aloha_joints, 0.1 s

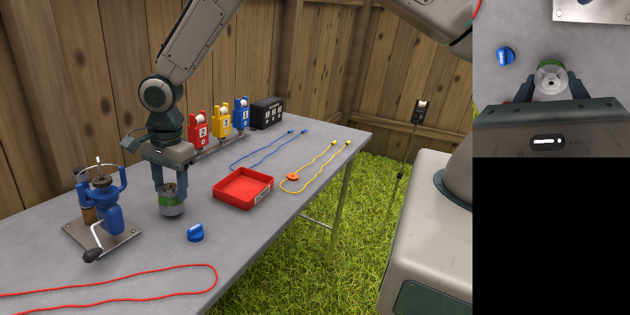R joints -2 55 14 91 -21 36 -67, 609 110 814, 0 0 -100, 100 6 0, 57. Torso joints 565. Camera 185 500 1181, 48 -75 -45, -83 -55 2
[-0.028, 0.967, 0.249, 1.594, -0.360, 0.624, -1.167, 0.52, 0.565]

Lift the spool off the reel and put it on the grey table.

[-0.032, 0.984, 0.243, 1.590, -0.365, 0.609, -1.163, 0.42, 0.565]
